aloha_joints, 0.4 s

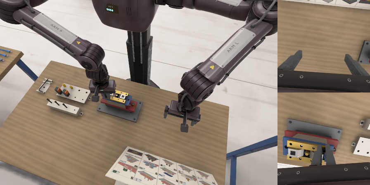R joints 101 9 -119 101 -62 5 -16, 404 -1 149, 0 -1 -100, 29 -96 1, 9. L joints 111 69 -129 108 -70 1 -53, 423 361 172, 0 0 -100, 1 -100 0, 110. Torso joints 871. Base. Camera 709 287 857, -46 -18 -87, -31 95 -3
[1.943, 1.204, -2.245, 1.881, -1.221, 0.025, -0.927, 1.00, 1.754, 0.150, -2.069, 1.766, -1.084, 0.086, -0.272, 0.08, 0.871, 0.000, 0.000, 0.000]

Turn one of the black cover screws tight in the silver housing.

[1.943, 1.205, -2.245, 1.883, -1.221, 0.025, -0.927, 1.00, 1.673, 0.203, -1.976, 1.761, -1.178, 0.021, 0.285, 0.00, 0.871, 0.000, 0.000, 0.000]
